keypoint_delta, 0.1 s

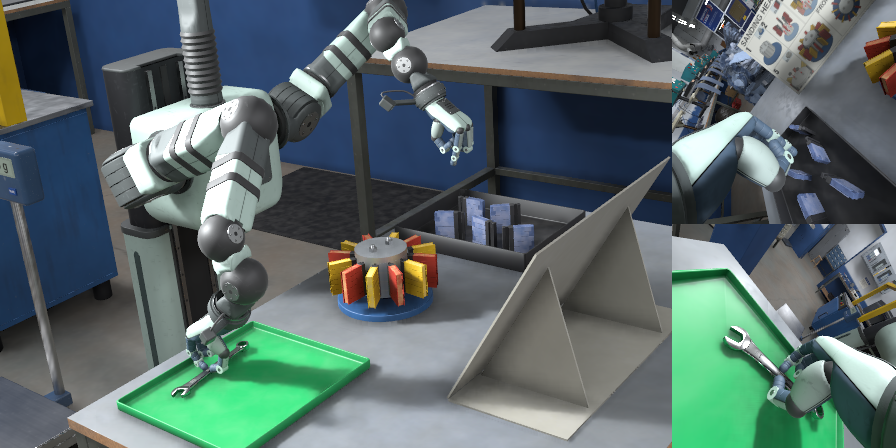R -273 777 1370, 1 100 0, -77 0 64, 3, tips 14 28 90, 15 50 93, 5 38 53, -8 36 47. L 169 605 1796, 1 100 1, -77 0 64, 0, tips 18 -37 68, 15 -40 104, 5 -37 63, -8 -33 56. Base. Camera 784, -3 37 93, 100 9 0

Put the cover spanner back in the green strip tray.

R500505500497501503504501498t501508496i501493496m500500500r500500500 L500500500t500500500i500500501m500501501r500500500 B500500500
